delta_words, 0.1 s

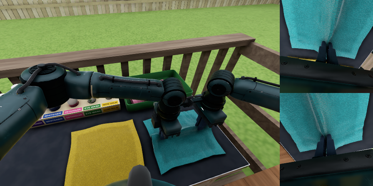R 231 444 305, 1 100 0, -24 0 97, 4. L 83 444 265, -1 100 -1, 24 0 -97, 4. Base. Head 0 42. Camera 483, 0 67 74, 100 0 0

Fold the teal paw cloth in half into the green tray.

R up 21 close 1 L up 20 away 1 tipaway 0 close 1 B500500500 E499501
